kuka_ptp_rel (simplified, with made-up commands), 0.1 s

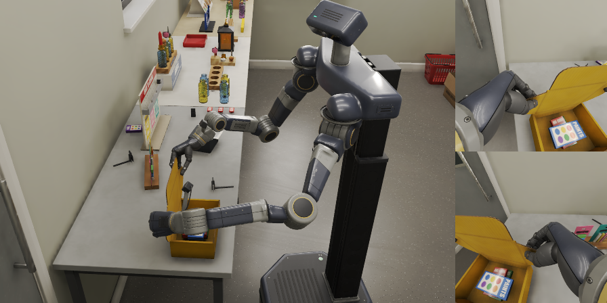R joints 16 33 -42 89 22 -57 60, 595 11 187, 16 69 -71, 98 -22 0, 0, tips 15 39 124, 21 52 125, 4 53 125, -13 53 122, -27 51 110. L joints 48 65 -64 47 106 -64 -12, 642 276 190, -9 -70 -71, -99 13 0, 0, tips 15 -38 125, 20 -51 126, 4 -53 124, -13 -53 122, -28 -51 109. Torso joints 631. Base. Camera 545 1393 1172, -8 -83 -55, -100 10 -1

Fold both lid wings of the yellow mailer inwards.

R: PTP_REL {A1 -1.83, A2 -1.04, A3 0.39, A4 1.20, A5 -5.66, A6 -1.26, A7 5.31}
R: SET_middle({middle_x 0.0, middle_y -1.3, middle_z -0.5})
R: SET_ring({ring_x -0.5, ring_y -0.7, ring_z -0.9})
R: SET_little({little_x -0.2, little_y -1.0, little_z -0.4})
L: PTP_REL {A1 2.68, A2 -1.25, A3 -1.66, A4 5.19, A5 -3.19, A6 3.68, A7 6.11}
